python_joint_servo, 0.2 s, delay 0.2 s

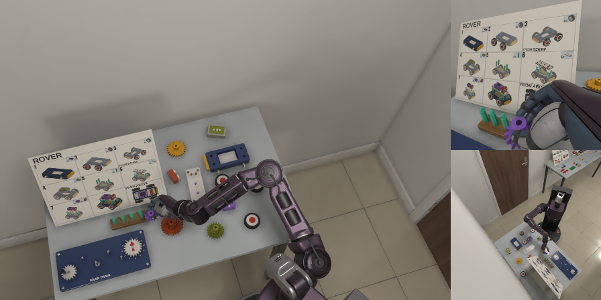R joints 110 24 -112 105 -137 54 -31, 591 50 117, 34 66 -67, 89 -45 1, 16, tips 12 23 105, 20 52 105, 5 52 104, -9 36 47, -18 35 43. Torso joints 495. Base. Camera 5 348 1646, 33 -37 -87, -73 -69 2
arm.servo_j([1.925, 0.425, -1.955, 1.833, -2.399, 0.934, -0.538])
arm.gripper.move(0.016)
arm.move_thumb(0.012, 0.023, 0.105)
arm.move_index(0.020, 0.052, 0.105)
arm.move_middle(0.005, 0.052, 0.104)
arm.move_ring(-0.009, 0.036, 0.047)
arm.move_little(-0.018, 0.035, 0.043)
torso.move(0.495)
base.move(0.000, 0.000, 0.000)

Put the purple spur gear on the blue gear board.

arm.servo_j([1.883, 0.198, -1.912, 1.641, -2.344, 0.817, -0.632])
arm.gripper.move(0.001)
arm.move_thumb(0.016, 0.035, 0.101)
arm.move_index(0.019, 0.043, 0.103)
arm.move_middle(0.005, 0.049, 0.103)
